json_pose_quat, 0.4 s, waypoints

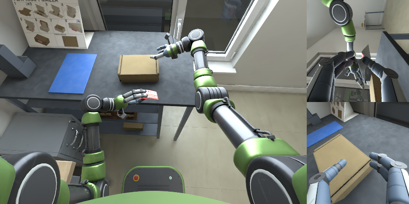R 764 -16 947, 43 70 -58, 80 -58 -12, 54, tips 0 -36 145, 12 35 146, -12 35 146. L 468 44 959, 28 -95 10, 14 -7 -99, 21, tips 0 20 145, 12 -18 147, -12 -19 147. Base. Head 0 60. Camera 101 0 1541, 50 0 -87, 0 -100 0
{"right": {"position": [0.764, -0.016, 0.947], "rotation": [0.253, -0.803, -0.379, -0.384], "gripper": 0.054, "thumb": [0.000, -0.036, 0.145], "index": [0.012, 0.035, 0.146], "middle": [-0.012, 0.035, 0.146]}, "left": {"position": [0.468, 0.044, 0.959], "rotation": [0.150, -0.055, 0.667, -0.728], "gripper": 0.021, "thumb": [0.000, 0.020, 0.145], "index": [0.012, -0.018, 0.147], "middle": [-0.012, -0.019, 0.147]}, "base": [0.000, 0.000, 0.000], "head": [0.001, 1.047]}

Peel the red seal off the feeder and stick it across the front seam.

{"right": {"rotation": [0.256, -0.802, -0.377, -0.387], "gripper": 0.055, "thumb": [0.000, -0.036, 0.146], "index": [0.012, 0.035, 0.147]}, "left": {"rotation": [0.151, -0.057, 0.671, -0.724], "gripper": 0.022, "thumb": [0.000, 0.020, 0.146]}, "base": [0.002, 0.000, 0.010], "head": [-0.002, 1.047]}
